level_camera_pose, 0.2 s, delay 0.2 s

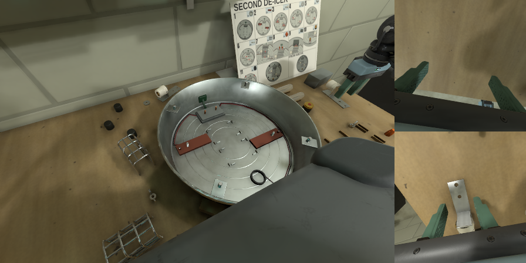R 536 373 473, 0 100 1, -95 0 -30, 48. L -465 264 -58, 1 100 0, 90 -1 43, 110. Base. Head -26 52. Camera 413, 0 78 62, 100 0 0
R634593368500600501405500470048 L384566235501600500590499543110 B500500500 E500500

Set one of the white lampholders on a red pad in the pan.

R634600368500600501405500470048
